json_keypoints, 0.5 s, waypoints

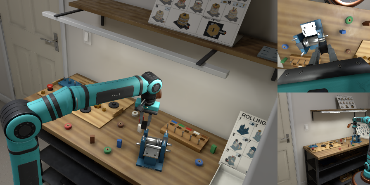R 595 -163 208, 0 1 -100, -44 90 1, 27. Base. Camera -253 -735 1014, 68 51 -53, 64 -77 9
{"arm": {"points": [595.4, -164.4, 327.5, 605.3, -184.4, 207.3, 584.6, -142.4, 207.8]}, "base": [0.0, 0.0, 0.000]}

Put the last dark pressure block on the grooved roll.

{"arm": {"points": [596.0, -174.0, 314.6, 599.9, -182.8, 194.6, 591.0, -165.0, 194.6]}, "base": [0.0, -0.1, 0.000]}
